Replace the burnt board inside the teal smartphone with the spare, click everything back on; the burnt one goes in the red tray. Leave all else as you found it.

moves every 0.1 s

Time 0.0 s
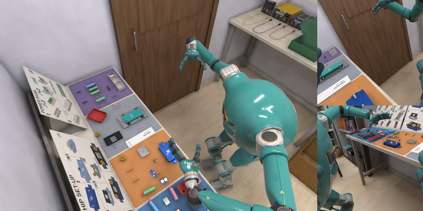C551 R556702492497516401401509505126t500425646i512574647m488574647e612744550 L537711366492507599591540505126t500575645i512426647m488426647e610687284

hold
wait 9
R500497500e495503497 L500497500
R501491500e485507491 L500490500e502498499
R501484500500500501500e479504487 L500483500500500501500e503494499
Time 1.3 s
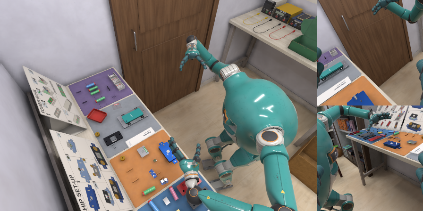C551 R556700492497516401401509505126t500425646i512574647m488574647e608746549 L537709366492507599591540505126t500575645i512426647m488426647e610687284

R501478500e478496487 L501477500e504487500
R501473500e478489489 L501471500500500501500e504483500
R501472501500500501500e481485491 L501471500e503483501
R500476501e487485492 L501476500e502483502
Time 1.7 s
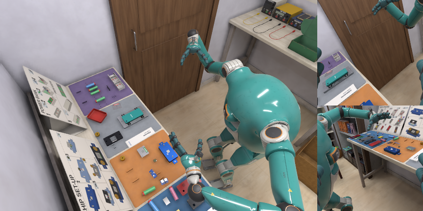C551 R557689492496516401400507505126t500425646i512574647m488574647e599741544 L537697366492507599591542505126t500575645i512426647m488426647e612680284

R500480500e491485492 L500480501500500500500e502483502
R501480500e492484491 L500479501e502483502
R501479500e493483490 L501479500e502483503
R500479500e493482490 L501479499e503482504
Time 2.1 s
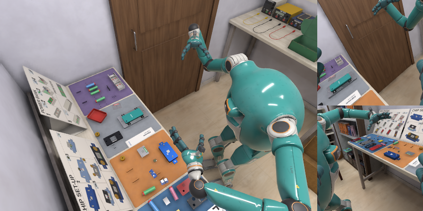C551 R557680492496516401400507505126t500425646i512574647m488574647e595734540 L537688366492507599591542505126t500575645i512426647m488426647e613672286

R499481500e493483489 L500482500e502485505
R498486500500500499500e496485488 L499488500e501489506
R498494500500500498500e499490487 L498497500500500499500e499494506
R498501499e499497492 L498504500500500498500e498501504
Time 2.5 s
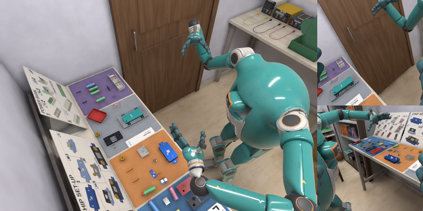C551 R557673492497516401400508504126t500425646i512574647m488574647e593728534 L537681366492507599591542505126t500575645i512426647m488426647e613667288

R498503499e499501498 L498505500
Re499500501
hold
hold
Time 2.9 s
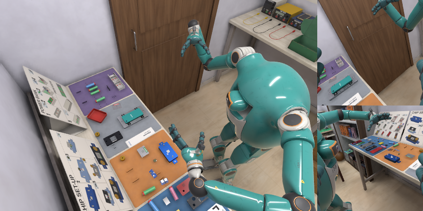C551 R556674492497516401400509505126t500425646i512574647m488574647e593728534 L537682366492507599591540505126t500575645i512426647m488426647e613668288

hold
R500498500500500499500
R501495498499500497500
R501493496498499495500
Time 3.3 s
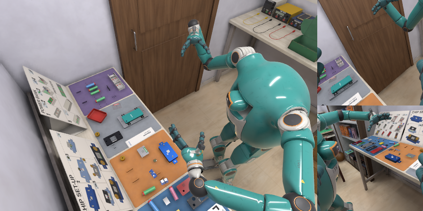C551 R556673491497516401401511505126t500425646i512574647m488574647e593727534 L537683366492507599591540505126t500575645i512426647m488426647e613668288

R501491495497498493500
R502488494495498491500e501496505
R502485492494497488500e502495507
R502483491494497485500e502493508
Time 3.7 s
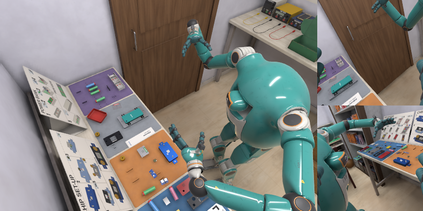C551 R557668488503509400403525500126t500425646i512574647m488574647e593726536 L537683366492507599591540505126t500575645i512426647m488426647e613668288

R502481490493496482500e501492508
R502479489492495479500e501492508
R500477489492495476500e502490509
R499475489492494473500e502489510
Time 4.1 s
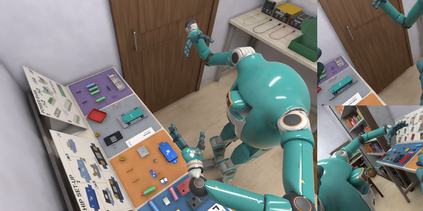C551 R558658484511497401417554489126t500425646i512574647m488574647e593721540 L537682366492507599591540505126t500575645i512426647m488426647e613668288

R498474489491493469500e502488510
R495474488491492466500e502488510
R491474488491491463500e502486510
R487475489491491459500e503486511
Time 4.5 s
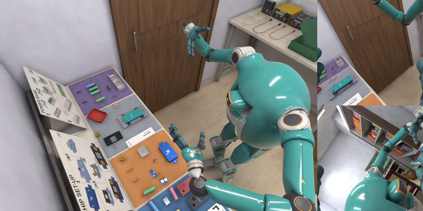C551 R556648479516480403450583475126t500425646i512574647m488574647e594715545 L537682366492507599591540505126t500575645i512426647m488426647e613668288

R482477490491490455500e503485511
R476480490491490452500e503484511
R469484491491490450500e503482511
R463491491491489447500
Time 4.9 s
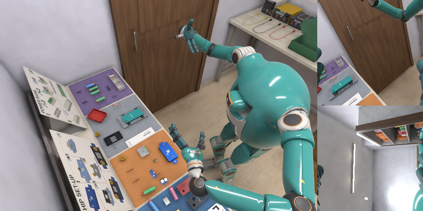C551 R545637474507457410529587461126t500425646i512574647m488574647e595708550 L537682366492507599591540505126t500575645i512426647m488426647e613668288

R457498492490490444500
R452508493489491442500
R448517494487492440500
R445525494485493438500
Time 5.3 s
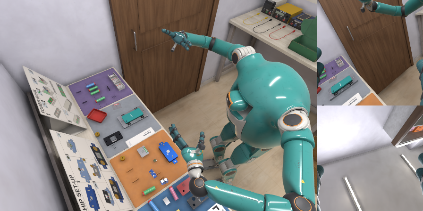C551 R526638471481450416585535461126t500425646i512574647m488574647e595699554 L537682366492507599591540505126t500575645i512426647m488426647e613668288

R444533494482493436500
R443538492479496437500
R446538487482500447500
R454534481487502459500
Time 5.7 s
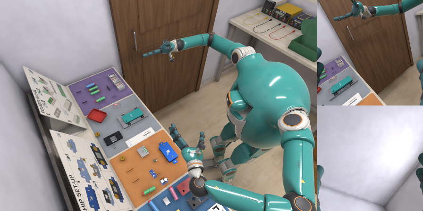C551 R498656466442467426571434474126t500425646i512574647m488574647e589691554 L537682366492507599591540505126t500575645i512426647m488426647e613668288

R462532477491504465500
R469534475494504467500
R475536475496504469500
R480536476497505470500
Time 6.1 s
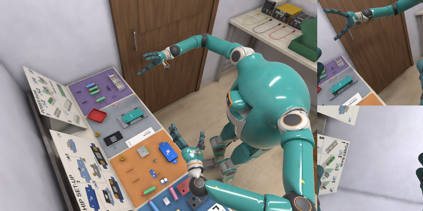C551 R483673456427494431527406480126t500425646i512574647m488574647e577689548 L537682366492507599591540505126t500575645i512426647m488426647e613668288

R485537478499506470500e475487486
R490538481502506472500e476481487
R494537484503507474500e478481487
R498536488504507475500e480483487
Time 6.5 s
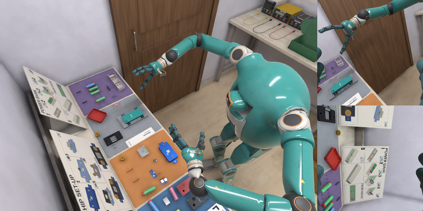C551 R478691447426528439483404478126t500425646i512574647m488574647e567683542 L537683366492507599591540505126t500575645i512426647m488426647e613668288

R502531493505508477500e482482487
R505531497507509478500e484482488
R506526500508509480500e486482488
R507523503508509482500e487482489
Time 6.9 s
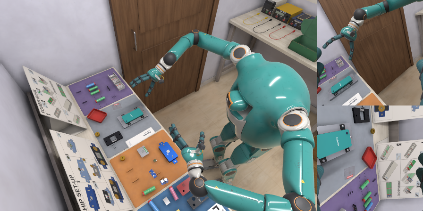C551 R480705446433557453450418473126t500425646i512574647m488574647e560676536 L537682366492507599591540505126t500575645i512426647m488426647e613668288

R509520506508510484500e489483490
R509518509508510486500e491485491
R509511510508509488500e493484492
R509512511507508489500e494486492
